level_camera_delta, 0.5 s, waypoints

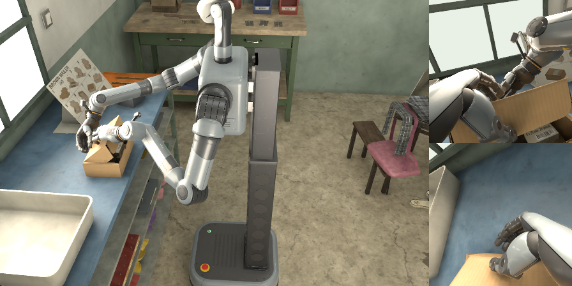R -585 1057 1358, 29 40 -87, -79 61 2, 22, tips 18 28 124, 25 66 125, 6 66 124, -14 67 121. L -474 1002 1350, -23 83 51, 95 30 -5, 62, tips 18 -6 124, 27 -85 125, 6 -85 125, -16 -86 121. Base. Camera 1981, -1 61 79, 100 2 0

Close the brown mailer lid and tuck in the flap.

R500501500500500500501t498499500i500500500r500500500 L519533498505502523498t498496500i500499500m500498500r500500500
